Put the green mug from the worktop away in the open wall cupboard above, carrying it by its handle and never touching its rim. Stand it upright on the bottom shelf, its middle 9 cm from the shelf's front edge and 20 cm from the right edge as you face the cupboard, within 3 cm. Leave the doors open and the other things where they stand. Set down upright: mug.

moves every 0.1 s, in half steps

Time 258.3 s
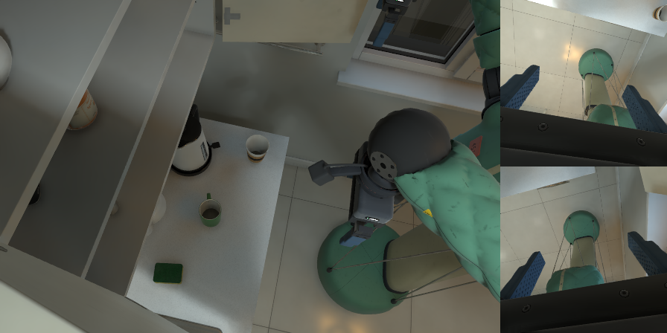C565 R583650413500600500521500598110e648624516 L549642298500600500521500598110e632600203

R504498502 L504498502500500500460
L504510493500498504460
L502530479499494511460
L499556463501490516460
L496578451504488522460
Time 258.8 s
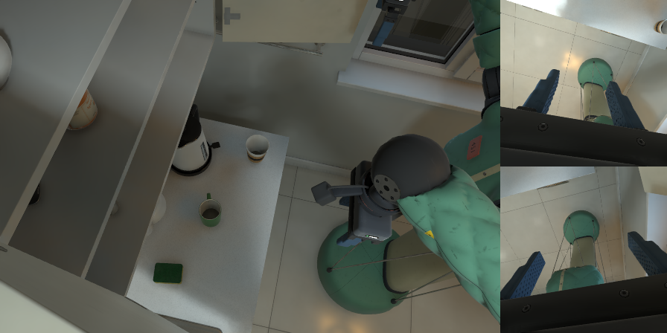C565 R583650413500600500521500598110e648624516 L548651293491600500516502599052e635605197

L498588447509490527466
L497594449512494529500
L495588457515498528500
L496586464517502527500
L496576473518504523500e505626435
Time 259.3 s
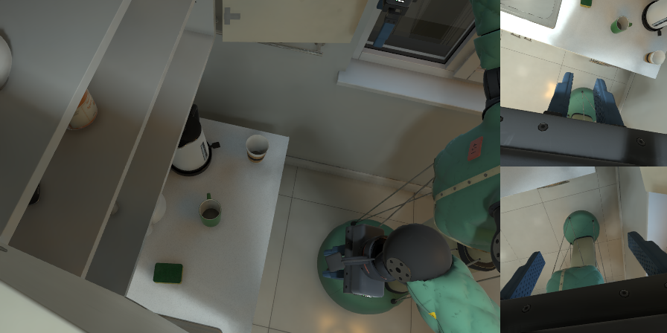C565 R583650412500600500521500598110e648624516 L546677280466593513514491599028e640634175

L498562483515504519500
L499552488512504515500
L499548488511504513500
L500544487510504512500
L499536488506504510500
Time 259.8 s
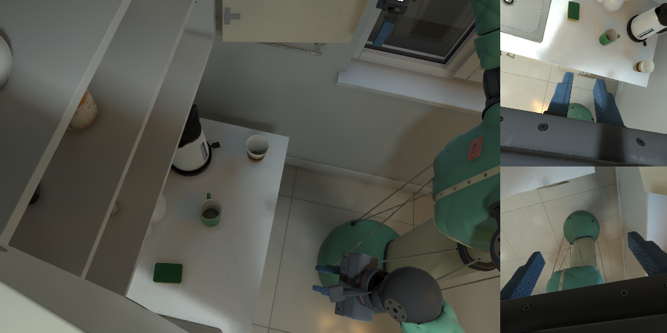C565 R583650413500600500521500598110e648624516 L545691276455586525520482596028e639673163

L500532491507502508500
L499528493506502505500e469634504
L499528493506502505500e482614509
L501528494505502507500e494598511
L503530495505504507500e499592515
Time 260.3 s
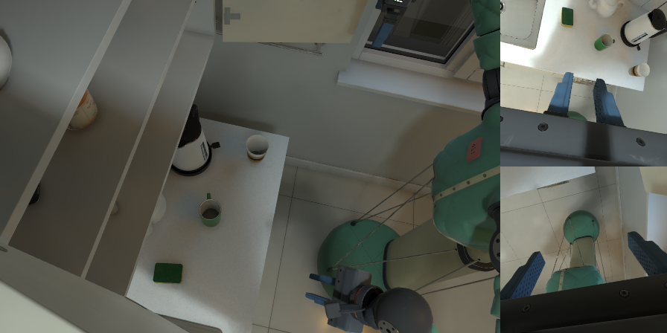C565 R582650413500600500521500598110e649625516 L543699274450581532523477595028e631713164

L499540493508504511500e513602518
L496554491511504513500e525626526
L493562487513504514500
L488574489513504514500
L486588493514506516500
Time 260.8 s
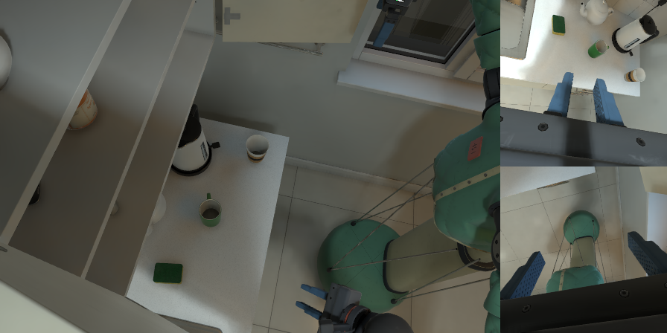C565 R582650412500600500521500598110e648624516 L540717271443570543531470590028e639750174

L484596501515504519500
L481596510513502518500
L482596522510500516500
L479596532508496515500
L476592542507494513500
